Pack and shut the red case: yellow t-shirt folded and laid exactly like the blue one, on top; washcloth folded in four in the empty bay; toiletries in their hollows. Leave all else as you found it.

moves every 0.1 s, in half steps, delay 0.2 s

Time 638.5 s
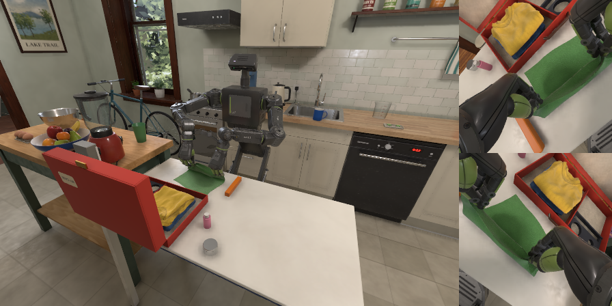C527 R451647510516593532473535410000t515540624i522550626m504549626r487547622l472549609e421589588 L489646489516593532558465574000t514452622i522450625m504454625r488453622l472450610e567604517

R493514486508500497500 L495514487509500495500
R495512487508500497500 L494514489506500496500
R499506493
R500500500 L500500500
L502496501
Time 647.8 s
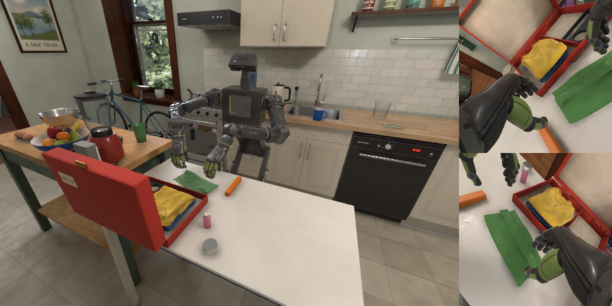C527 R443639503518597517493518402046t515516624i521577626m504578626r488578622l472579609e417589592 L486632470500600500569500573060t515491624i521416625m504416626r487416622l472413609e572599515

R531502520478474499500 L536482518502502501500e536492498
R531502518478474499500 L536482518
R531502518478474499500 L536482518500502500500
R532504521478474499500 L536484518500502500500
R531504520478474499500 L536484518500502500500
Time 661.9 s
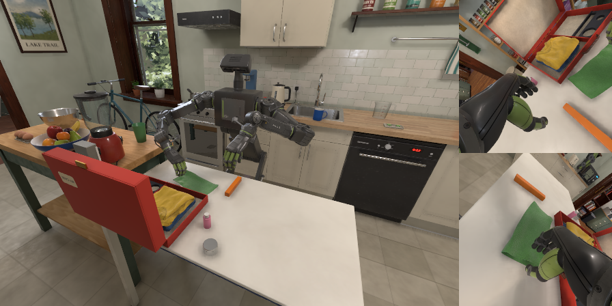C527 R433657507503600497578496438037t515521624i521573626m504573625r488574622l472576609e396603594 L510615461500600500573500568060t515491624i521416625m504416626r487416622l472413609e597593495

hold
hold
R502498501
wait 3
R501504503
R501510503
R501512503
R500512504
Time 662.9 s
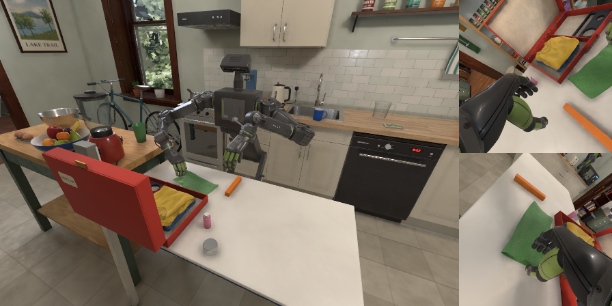C527 R433658507503600497578496438037t515521624i521573626m504573625r488574622l472576609e396603594 L510615462500600500573500568060t515491624i521416625m504416626r487416622l472413609e597593495

R498512504
R498512504
R501508503
R501506503
R500506500
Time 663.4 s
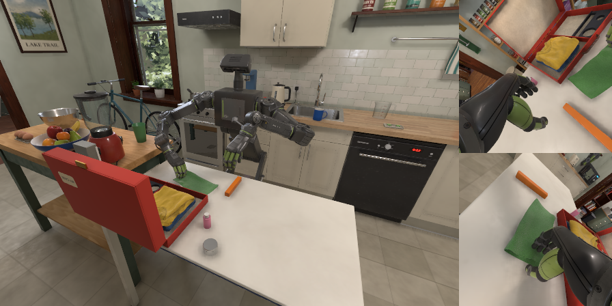C527 R433662507503600497578496438037t515521624i521573626m504573625r488574622l472576609e396605594 L510615462500600500573500568060t515491624i521416625m504416626r487416622l472413609e597593495

R500506500
hold
hold
Rt500505500i500494500m500495500r500494500l500495500
hold
Ri500494500m500494500r500494499l500495500
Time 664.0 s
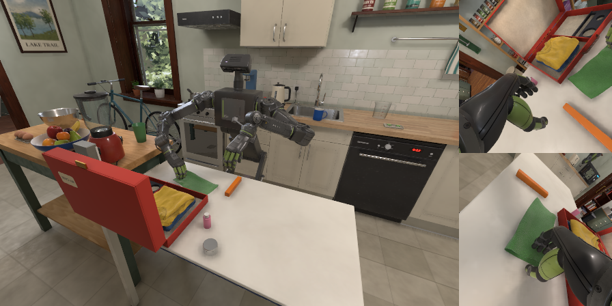C527 R433662507503600497578496438038t515520624i521573626m504573625r488574622l472576609e397606594 L510615462500600500573500568060t515491624i521416625m504416626r487416622l472413609e597593495

Rt500505500i500494500m500495500r500494499l500495500
R504502502t500505500i500494500m500495500r500494500l500495500
Ri500494500m500494500l500495500
Rt500505500i500494500m500494500r500495500l500495500
Rt500506500i500494500m500494500r500495500l500495500
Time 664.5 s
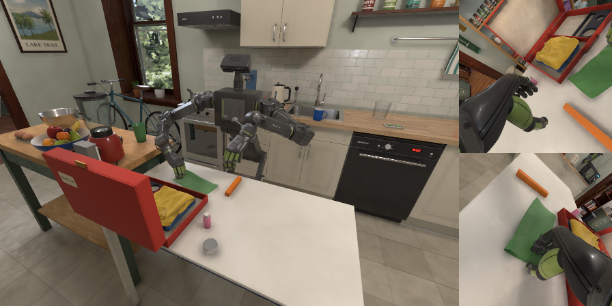C527 R433662507503600497578496438025t515525625i521564626m504565626r488565621l472567609e397606594 L510615462500600500573500568060t515491624i521416625m504416626r487416622l472413609e597593495

Rt500506500i500493500m500494500r500495500l501495500
Rt500506500i500493500m500494500r500495500l501495500
Rt500507499i500492499m500494499r500495500l500495500
Rt500508499i500491498m500494499r500495500l500495500
Rm500494500r500495500l500495500
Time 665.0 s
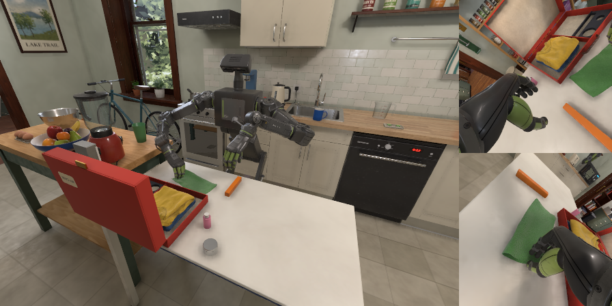C527 R433662507503600497578496438011t515530625i521555627m504556626r488557622l473560609e397606593 L510615462500600500573500568060t515491624i521416625m504416626r487416622l472413609e597593495

Rt500506500m500495500r500494500l500495500
Rt500507500m500495500r500494500l500495500
Rt500508499m500499499l500496500
Rt501513496i499496499m500495498
Rt503530487i498487494m501489495
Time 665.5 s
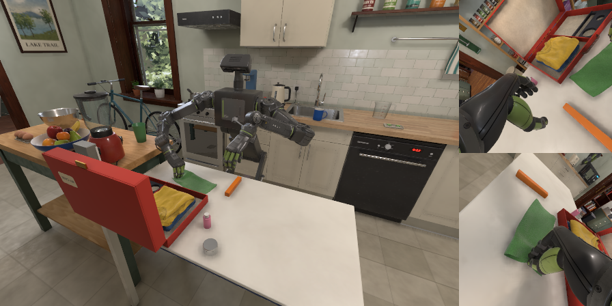C527 R433662507503600497578496438000t515534626i521547625m504550627r487549622l472552609e397606594 L510615462500600500573500568060t515491624i521416625m504416626r487416622l472413609e597593495

R500504504t506542476i497478488m502485492
Rt508543473i497476486m502487492
Rt508540475i496477487m502490494
R502502501t508537476
R504502500
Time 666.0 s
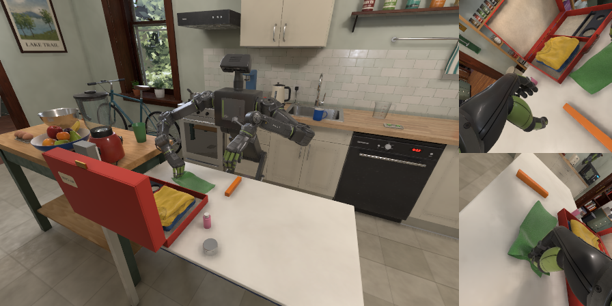C527 R433663507503600497578496438000t513545622i522547625m504545624r488546622l472549609e397606594 L510615461500600500573500568060t515491624i521416625m504416626r487416622l472413609e597593495

R505500498t508537476
R508502497
R508502497
R507502499
R505502498e501498492
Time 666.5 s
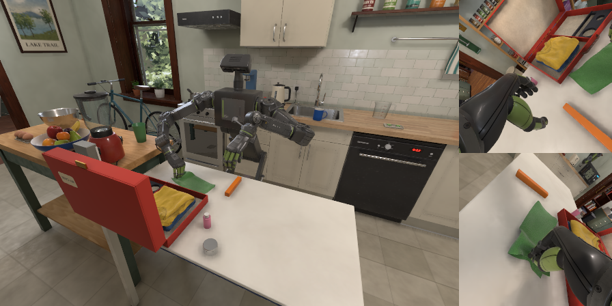C527 R434663506503600497578496438000t513546622i521547624m503545624r488546622l472549609e397606593 L510615462500600500573500568060t515491624i521416625m504416626r487416622l472413609e597593495

R505502498e501498492
R507502499e501498492
R507502499
R507502499
R505502498
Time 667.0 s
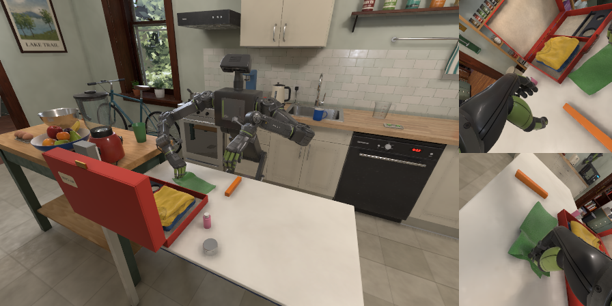C527 R435663505503600497578496438000t513546622i521547624m503545624r488546622l472549609e397605592 L510615462500600500573500568060t515491624i521416625m504416626r487416622l472413609e597593495

R505502498
R504502500
hold
hold
hold
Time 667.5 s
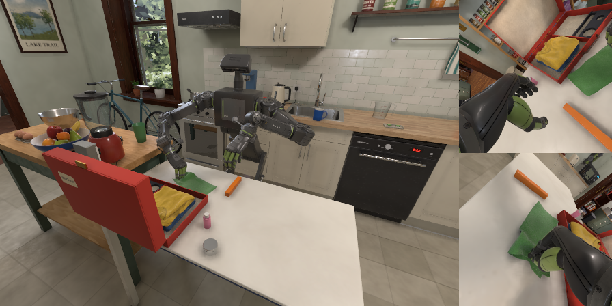C527 R436663504503600497578496438000t513546622i521547624m503545624r488546622l472549609e398605590 L510615462500600500573500568060t515491624i521416625m504416626r487416622l472413609e597593495

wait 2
R502498501
R504494502
R504490502
R502488501
R502486501
R502486501
R502484501501500503500
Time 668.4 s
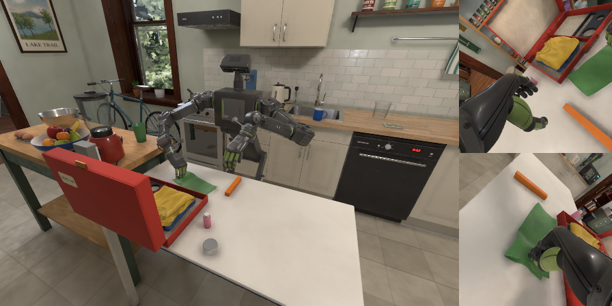C527 R437662504503600497578496438000t513546622i522547625m503545625r488546622l472549609e397605590 L510615461500600500573500568060t515491624i521416625m504416626r487416622l472413609e597593495

R503482499503500503500
R505482498
R504482500502500501500
R504480500501500503500t502495502i499503501m501505501r500504500l500503500
R505482498501500503500t501494502i500504501m500506501l500504500
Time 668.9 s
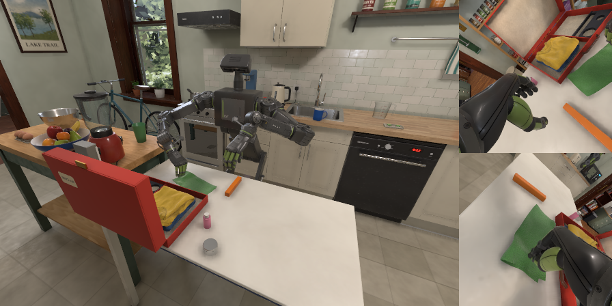C527 R437658503501600499578498438000t513546622i522547625m503545625r488546622l472549609e397603589 L510615461500600500573500568060t515491624i521416625m504416626r487416622l472413609e597593495

R504490500i501503501
Rt501506497i500496499m500501500
Rt502510496i500496499m500498499
Rt501503499i500499500m500499500
hold
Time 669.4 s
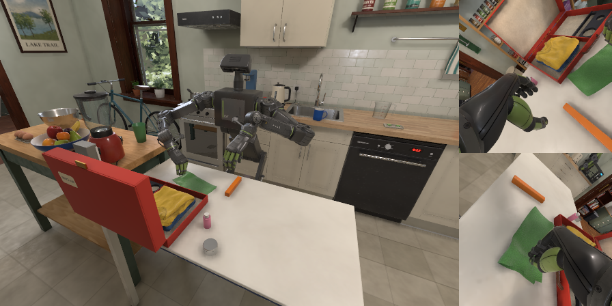C527 R438655503500600500578500438000t513543623i522550626m503551626r488550622l472553609e397602588 L510615461500600500573500568060t515491624i521416625m504416626r487416622l472413609e597593495

Rt501501500
R499496502t501502499
Rt501502499m501498499
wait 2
R498500504m500499499r500501500
Rt501495500i500506501m500505500r499507501l499506501
R497500503t501483501i500518501m499520502r500514501l499515501
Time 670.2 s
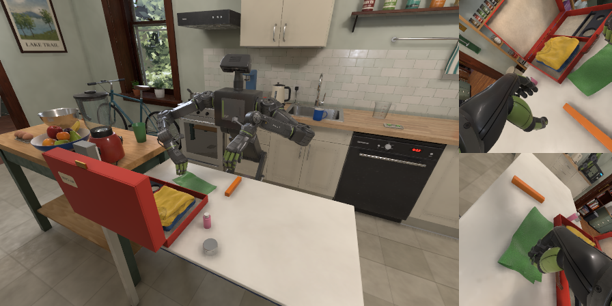C527 R438654503500600500578500438000t513542623i522550626m504550626r487550622l472553609e397602588 L510615461500600500573500568060t515491624i521416625m504416626r487416622l472413609e597593495

R497502503t501475501i501525501m500521501r500525500l500521500
R497502503t500479500i499521499m501514499r501519499
R497500503t500488500i499512499m501511499r500512499l501510499
R497500503t501496500m500507499r500505499l501507499
R497502503r500502500
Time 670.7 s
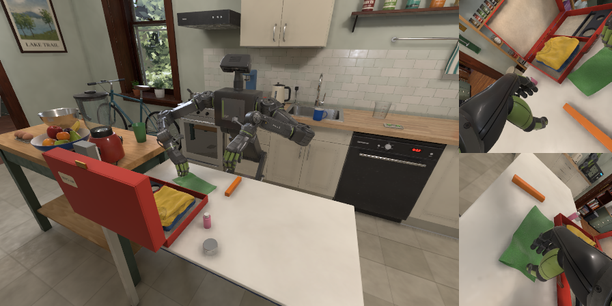C527 R437655503500600500578500438036t514520624i523573627m504570626r487573622l472573610e397602588 L510615461500600500573500568060t515491624i521416625m504416626r487416622l472413609e597593495

R497502503r500501500
R497500503
R497500503
R497500503
R497500503
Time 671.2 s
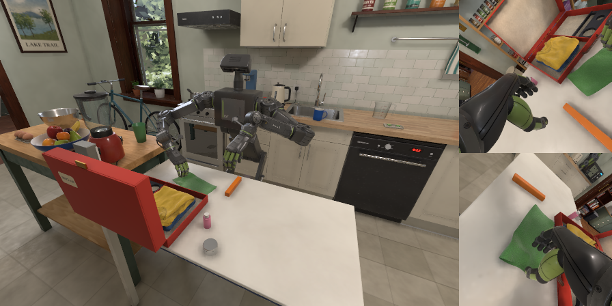C527 R436656503500600500578500438046t515516624i522578626m504577625r487578622l472580609e397602589 L510615461500600500573500568060t515491624i521416625m504416626r487416622l472413609e597593495

R497500503
R497502503
R497502503
R497500503
R497500503
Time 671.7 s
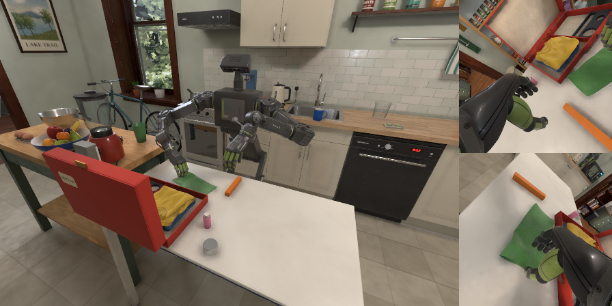C527 R435657504500600500578500438046t515516624i522578626m504577625r487578622l472580609e397602589 L510615462500600500573500568060t515491624i521416625m504416626r487416622l472413609e597593495

R497500503
R497500503
hold
hold
hold
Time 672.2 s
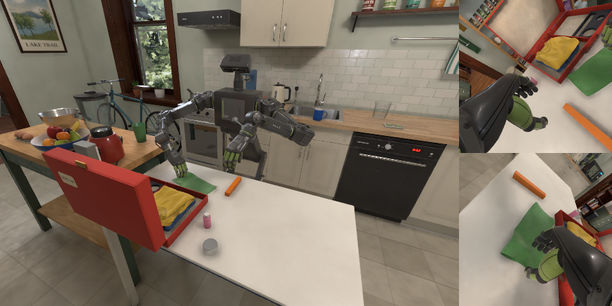C527 R434657504500600500578500438046t515516624i522578626m504577625r487578622l472580609e397603590 L510615462500600500573500568060t515491624i521416625m504416626r487416622l472413609e597593495

R501506503
R501516503
R502520501
R502518501
R501512503
R499508502
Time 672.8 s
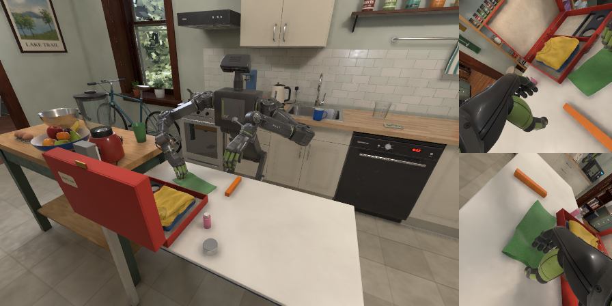C527 R434660504500600500578500438046t515516624i522578626m504577625r487578622l472580609e397604590 L510615462500600500573500568060t515491624i521416625m504416626r487416622l472413609e597593495

R500504500
R502504501
Ri499500499
hold
hold
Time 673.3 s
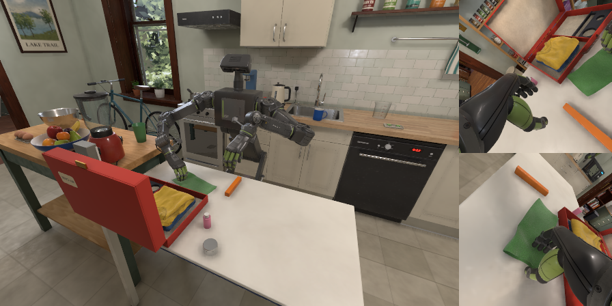C527 R434663504500600499578499438046t515516624i522577626m504577625r487578622l472580609e398605590 L510615462500600500573500568060t515491624i521416625m504416626r487416622l472413609e597593495

hold
Rt500500501
Rt500505501i500496501m500496501r500495500l500494500
Rt500505500
R501504503t500505500i500496500m500495500r500495500l500494500
Rt500506500i500494500m500494500r500495500l500495500
Ri500494500r500495500l500495500
Rt500506500i500495500m500495500r500495500l500495500
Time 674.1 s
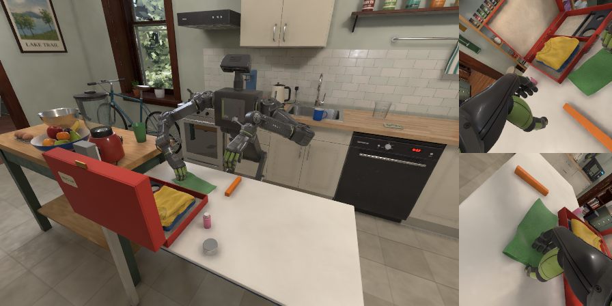C527 R434663504500600499578500438039t515519625i521574626m504573625r487573622l472574609e398605589 L510615462500600500573500568060t515491624i521416625m504416626r487416622l472413609e597593495

Rt500507500i500494500m500495500r500495500l500495500
Ri500494500m500495500r500495500l500495500
Rt500508499i500494500m500495500r500495500l500495500
Rt500509499i500494500m500494500r500494500l500495500
Ri500493500m500494500r500495500l500495500
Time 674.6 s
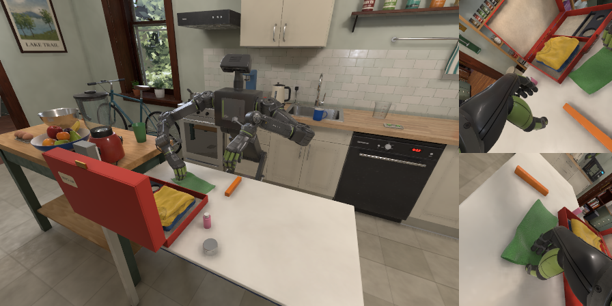C527 R434663504500600500578500438027t515523625i521565626m504565626r487565622l472566609e398605589 L510615462500600500573500568060t515491624i521416625m504416626r487416622l472413609e597593495

Rt500506500i500493500m500494500r500494500l500495500
Rt500505500i500493500m500494500r500494500l500495500
Rt500506499i500492499m500494499r500494500l500495500
Rt500507500i500492499m500494500r500494500l501495500
Rt500507499i500492498m500494499r500494500l501495500
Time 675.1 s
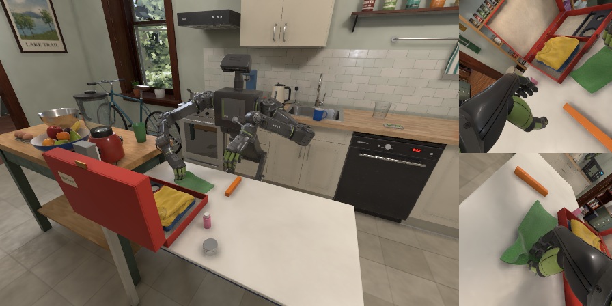C527 R434662504500600499578499438011t515531625i521557626m504557626r487556622l472558609e398605589 L510615462500600500573500568060t515491624i521416625m504416626r487416622l472413609e597593495

Rt500507500i500497499m500494500r500494500l500495500
Rt501511497i500493498m501497499l500496500
Rt503528489i499485494m501493496l500497500
Rt506542477i497476488m501488493
R501506503t506541474i495477487m501488493
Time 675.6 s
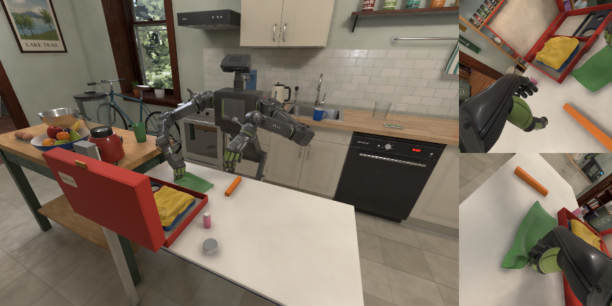C527 R434662504500600499578499438001t515535626i521551626m504550626r487548622l472550609e398605589 L510615462500600500573500568060t515491624i521416625m504416626r487416622l472413609e597593495

R504504502t507534478i494480488
R504504500t506533478i495479488m499490494
R505504498m500489494
R505504498
R505504498i496480488m502490495
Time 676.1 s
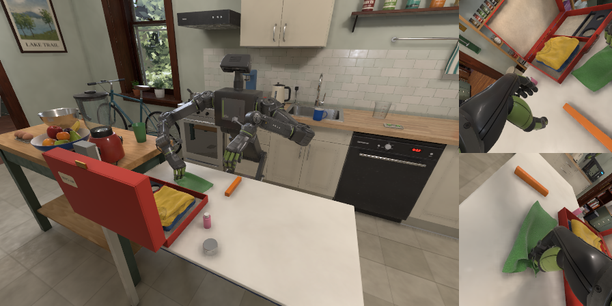C527 R435663503500600499578499438000t513549621i522545624m503547624r487547622l472549609e398605589 L510615462500600500573500568060t515491624i521416625m504416626r487416622l472413609e597593495

R505504498m501489494
R505504498
R505504498
R505502498t508531479
R506502501
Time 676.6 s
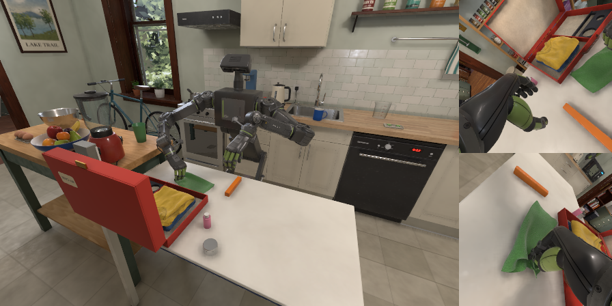C527 R436663502500600499578499438000t513550620i521544623m503547624r487547622l472549609e399606588 L510615462500600500573500568060t515491624i521416625m504416626r487416622l472413609e597593495

R506502501
R507502499m503490495
R505502498
R505502498
R505502498
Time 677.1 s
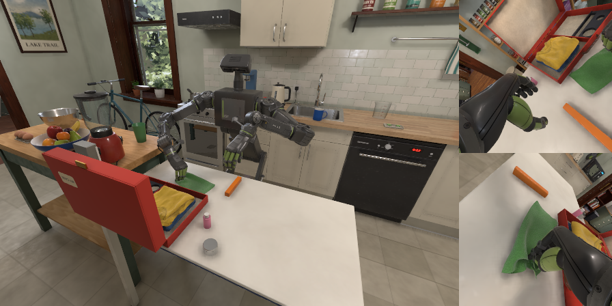C527 R437663501500600499578500438000t513550620i521544623m502547624r487547622l472549609e399606587 L510615462500600500573500568060t515491624i521416625m504416626r487416622l472413609e597593495

hold
hold
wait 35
R501498503
R501494503
R502490501
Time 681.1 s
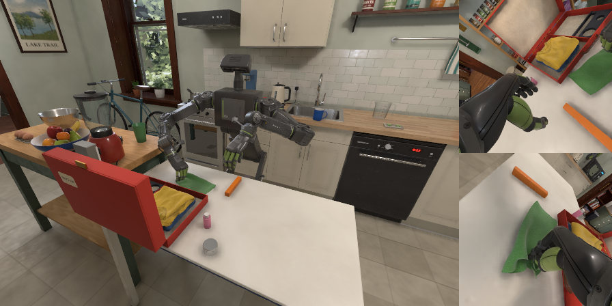C527 R438663500500600499578500438000t513550620i521544623m502547624r487547622l472549609e400606586 L510615462500600500573500568060t515491624i521416625m504416626r487416622l472413609e597593495

R500488500i496480488
R501486503m503489494
R501486503t508529480
R501486503i496479488
R501484503t507527481i497482490m502491494r500504500l500502500e496486494
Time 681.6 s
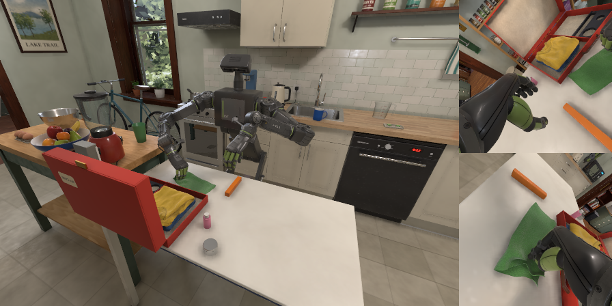C527 R438661500500600500578500438000t513552619i521545624m503547625r487547622l472549609e399605586 L510615461500600500573500568060t515491624i521416625m504416626r487416622l472413609e597593495

R502484501t503511493i499492496m501496497l500504500e496486494
R500482500t502506496i500494498m501498498e498490495
R501484503t501502498i500497499m501499499e500496496
R501484503t499499500i498500501
R502484501t498493502i499503501m500501501
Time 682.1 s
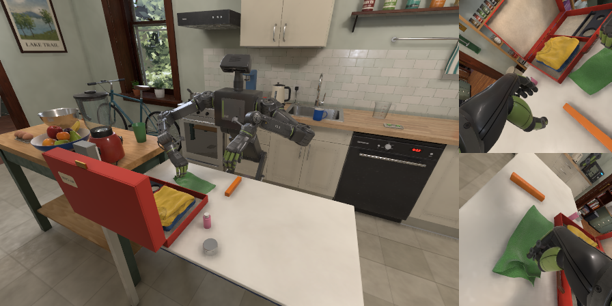C527 R439657500500600500578500438000t515552619i525545624m504548624r487551622l472552609e398602585 L510615461500600500573500568060t515491624i521416625m504416626r487416622l472413609e597594495

R500484500t498492502
R502490501
Rt497493501i501502501
Ri501503501m500502501
Rt497493501i502503501
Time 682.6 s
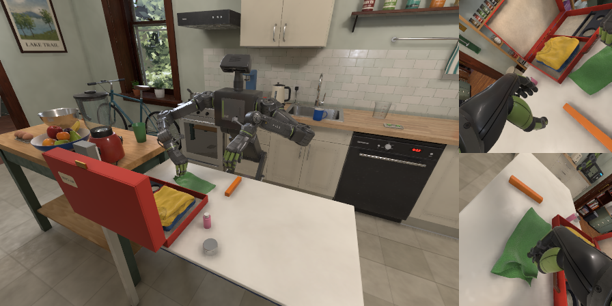C527 R439654500500600500578500438000t514549619i524547625m504548625r487551622l472553609e398601585 L510615461500600500573500568060t515491624i521416625m504416626r487416622l472413609e597594495

R498498504i502504501m499503501
R493500510t496486502i503509502m499510502r500507501l499507501
R489502515t496473503i503523504m498524504r500518501l498516502
R490500513t496467503i501530504m498528502r500528500l499524501
R494498508t500476501i498519501m501517499r500519499l501518500
R498498505t501488501i497513499m502511498r500510499l501510499
R498500504t502496501r500505499l502507498
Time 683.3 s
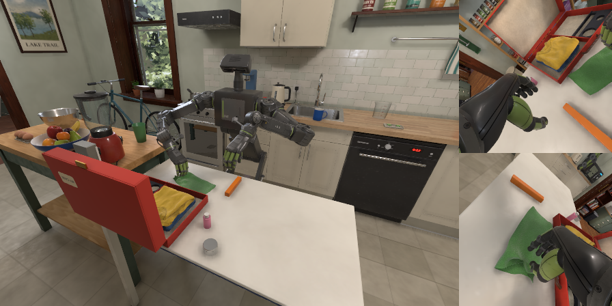C527 R437654502500600500578500438018t511530621i527563628m502564628r487563623l471564611e397601587 L510615462500600500573500568060t515491624i521416625m504416626r487416622l472413609e597594495

R498500504i498503498
R498498504t502500501
R498498504i498499499l500501500
R498498504498500499500i499500499
R498500505i499500499
